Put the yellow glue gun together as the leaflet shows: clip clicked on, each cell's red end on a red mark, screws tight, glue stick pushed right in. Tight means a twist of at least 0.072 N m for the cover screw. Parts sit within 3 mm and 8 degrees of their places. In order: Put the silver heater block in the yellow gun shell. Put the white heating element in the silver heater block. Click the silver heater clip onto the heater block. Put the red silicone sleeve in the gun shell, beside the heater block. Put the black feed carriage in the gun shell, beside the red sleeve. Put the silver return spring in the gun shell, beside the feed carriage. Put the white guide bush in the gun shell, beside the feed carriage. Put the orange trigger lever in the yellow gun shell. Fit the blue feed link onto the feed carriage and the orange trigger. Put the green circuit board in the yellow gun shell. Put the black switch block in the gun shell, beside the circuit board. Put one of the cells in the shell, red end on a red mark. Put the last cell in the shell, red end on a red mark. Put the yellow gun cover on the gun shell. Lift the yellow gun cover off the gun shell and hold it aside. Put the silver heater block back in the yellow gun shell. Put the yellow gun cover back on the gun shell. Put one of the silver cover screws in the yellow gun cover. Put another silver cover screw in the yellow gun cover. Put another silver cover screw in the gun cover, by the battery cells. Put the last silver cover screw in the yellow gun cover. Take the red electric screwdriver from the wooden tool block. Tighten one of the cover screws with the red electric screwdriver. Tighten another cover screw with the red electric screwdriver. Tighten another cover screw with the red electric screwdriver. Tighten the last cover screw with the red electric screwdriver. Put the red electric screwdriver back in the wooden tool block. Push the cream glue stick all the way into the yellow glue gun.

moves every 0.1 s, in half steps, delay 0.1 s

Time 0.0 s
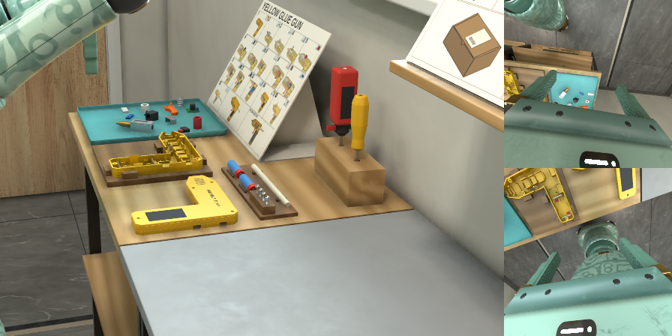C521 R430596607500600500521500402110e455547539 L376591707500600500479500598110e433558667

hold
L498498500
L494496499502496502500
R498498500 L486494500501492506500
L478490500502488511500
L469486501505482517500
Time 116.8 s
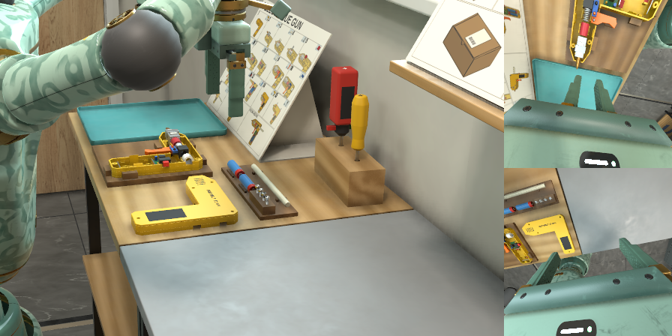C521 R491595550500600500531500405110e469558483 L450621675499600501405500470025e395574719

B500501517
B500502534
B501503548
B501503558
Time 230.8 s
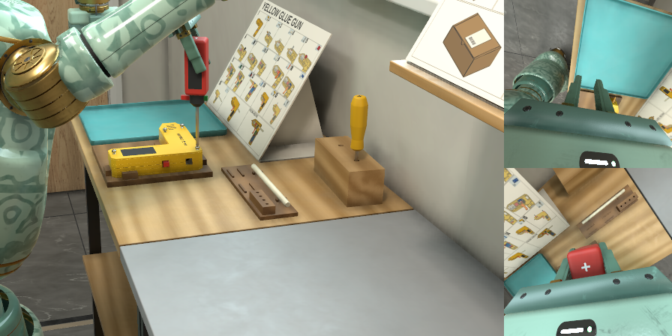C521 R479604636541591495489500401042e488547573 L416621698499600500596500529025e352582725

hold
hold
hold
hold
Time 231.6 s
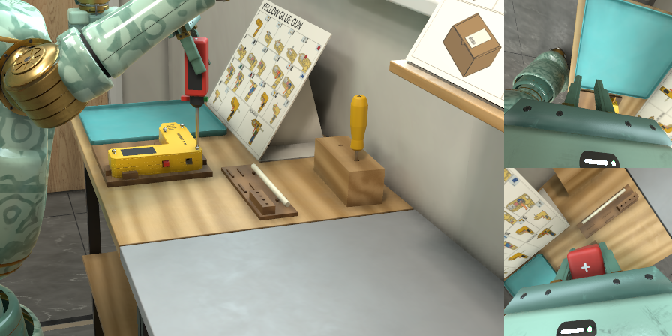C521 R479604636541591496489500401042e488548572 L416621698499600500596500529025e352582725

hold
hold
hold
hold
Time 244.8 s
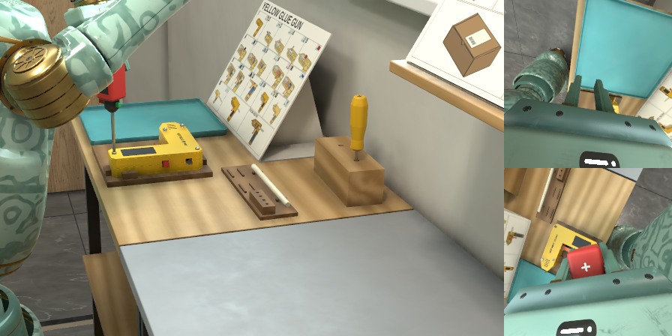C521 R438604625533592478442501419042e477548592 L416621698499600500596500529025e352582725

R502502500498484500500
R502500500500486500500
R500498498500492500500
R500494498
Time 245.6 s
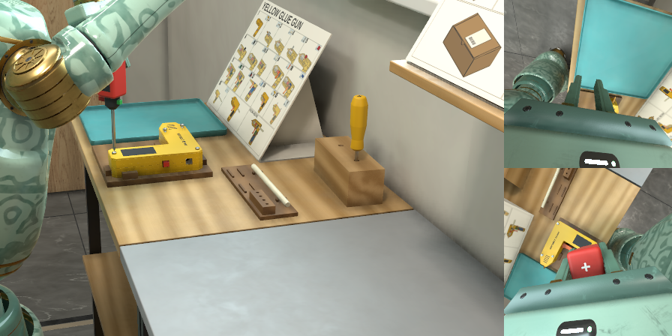C521 R439603625535592480449501414042e477546591 L416621698499600500596500529025e352582725

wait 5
R498498498
hold
hold
R505486507500494500500
R513478520500484500500
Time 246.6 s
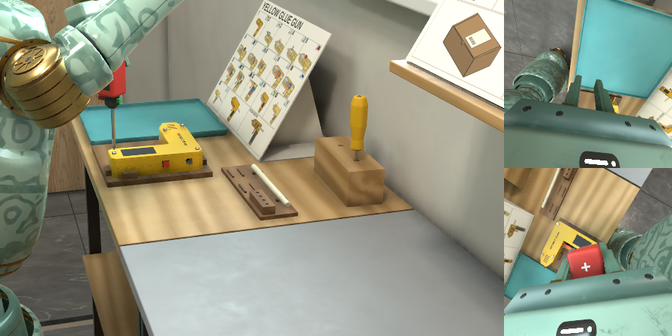C521 R439602625535592480449501414042e476546591 L416621698499600500596501529025e352582725

R525482543500474500500
R536490563500466500500
R546494578502458498500
R549496583502456498500
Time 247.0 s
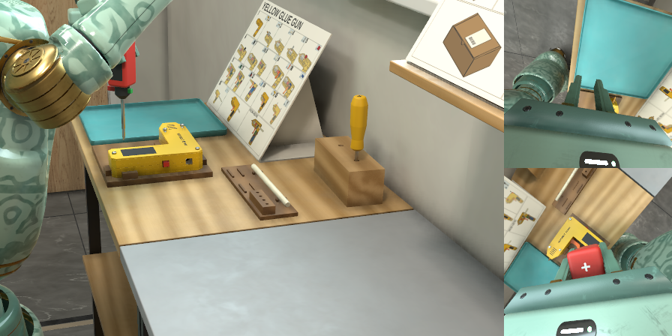C521 R444599634537592486466500406042e474542590 L416621698499600500596500529025e352582725

R548496581502458500500
R546498576502460500500
R540498565502464498500
R530496552502470498500
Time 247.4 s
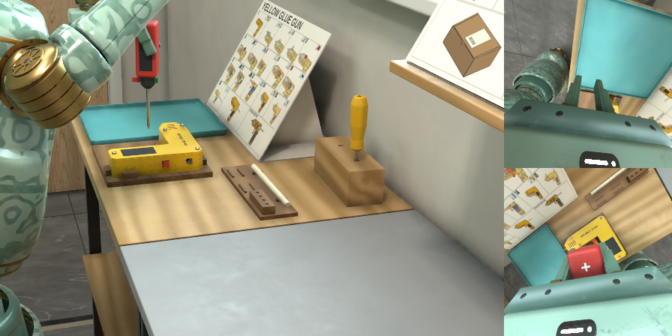C521 R455599652539592499497500400042e473543592 L416621698499600500596501529025e352582725

R521498536500480498500
R512500524500488500500e505514509
R506502515502494500500
R503504507
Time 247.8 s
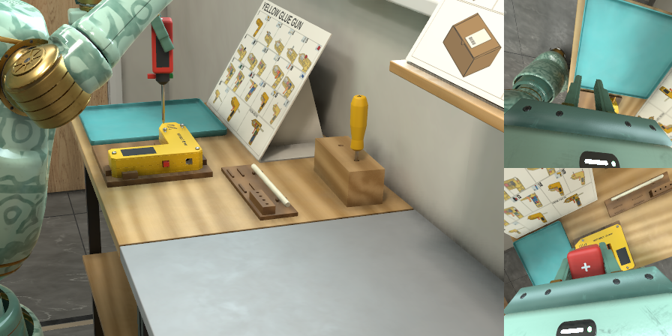C521 R460599661540592506514500401042e473545594 L416621698499600500596500529025e352582725

R502502500
R498502500
R498500498
hold
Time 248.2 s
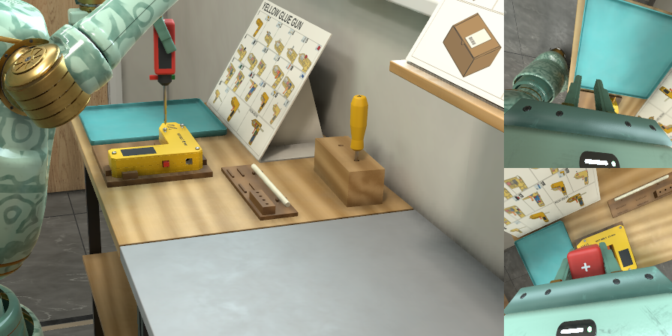C521 R461601662540592506515501401042e474547595 L416621698499600500596501529025e352582725

hold
hold
R498498500500498500500
R496498499
hold
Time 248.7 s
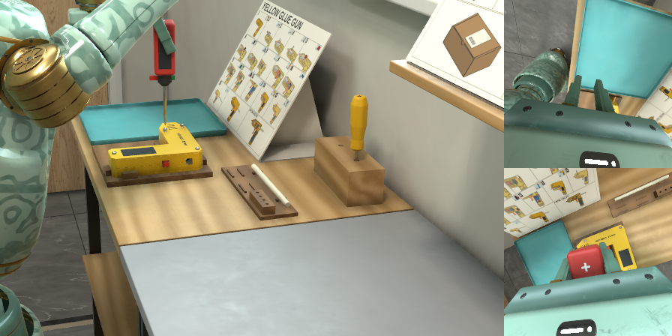C521 R461601662539592507515501401042e474547594 L416621698499600500596501529025e352582725

hold
hold
R498498498
R498502498
R498502498500502500500
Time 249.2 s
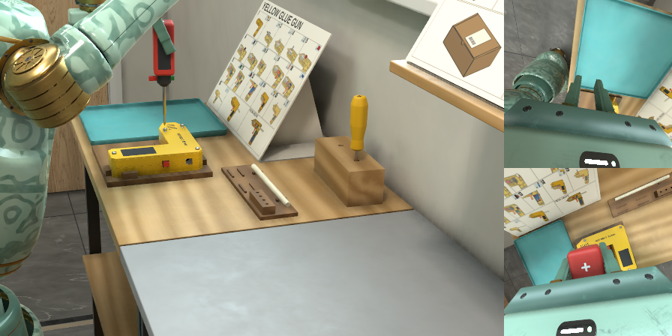C521 R461601662539592507516501401042e474547594 L416621698499600500596501529025e352582725

R498502498
R498504500
R500504500
hold
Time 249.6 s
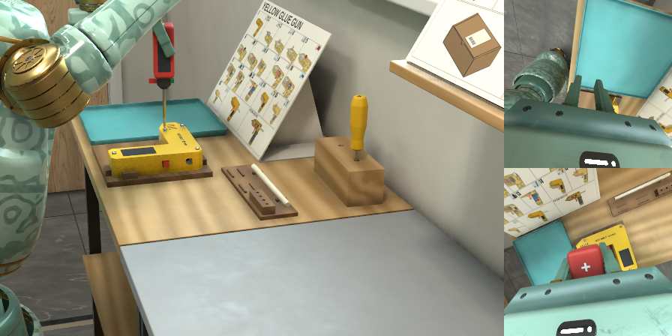C521 R461603662539592506515501401042e474547595 L416621698499600500596501529025e352582725

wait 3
R498498498
R498502498
R498506500
R498508500
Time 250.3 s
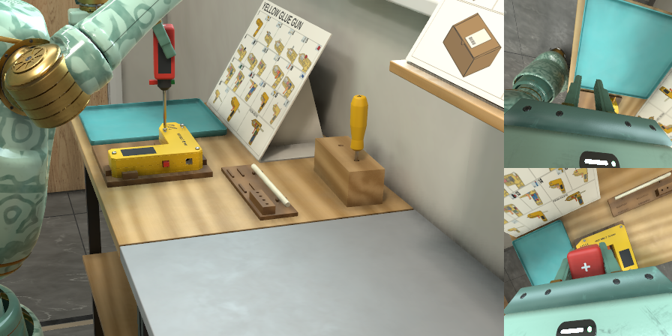C521 R461603662540592507515501401042e474548595 L416621698499600500596501529025e352582725

R498510498
hold
R500508500
hold
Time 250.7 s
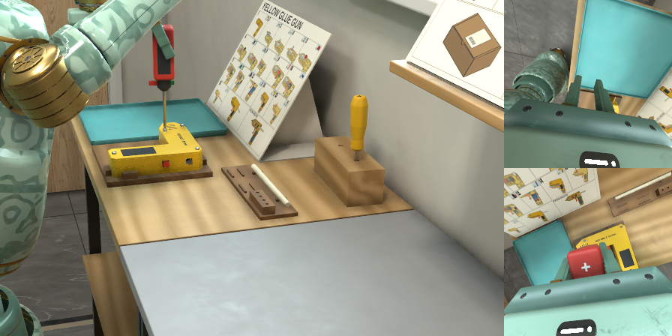C521 R460603662540591507515501401042e474548595 L416621698499600500596500529025e352582725

hold
hold
hold
hold
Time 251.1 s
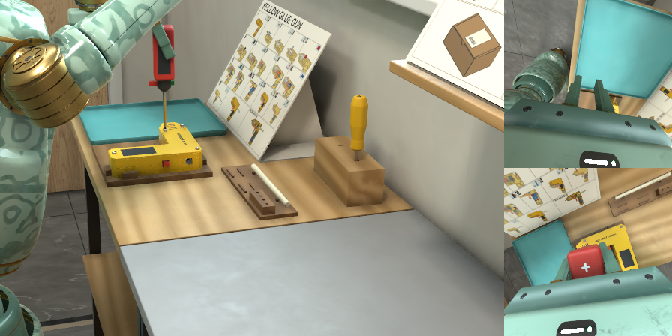C521 R461604662540591507515501401042e474548595 L416621698499600500596501529025e352582725

R500508498
hold
hold
hold
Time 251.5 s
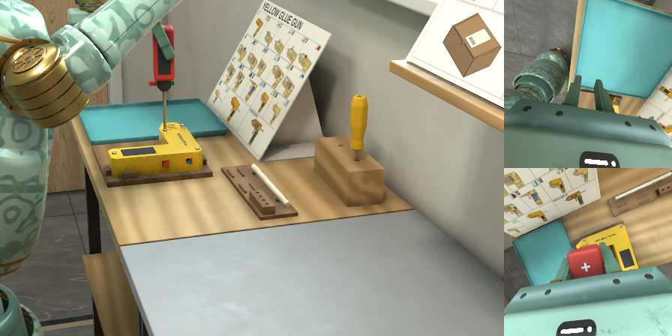C521 R461604662540591507515501401042e474548595 L416621698499600500596500529025e352582725

hold
R500508500
hold
hold
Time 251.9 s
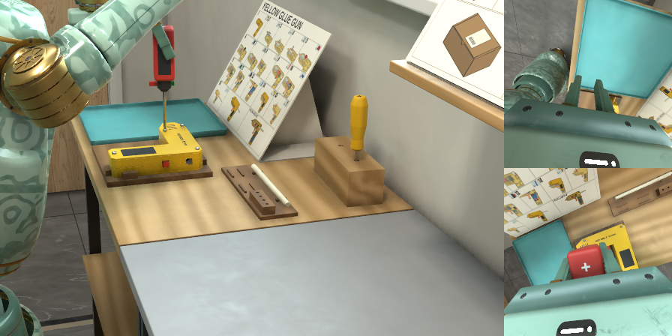C521 R461604662540591507515501401042e474548595 L416621698499600500596500529025e352582725

hold
hold
R500508498
hold
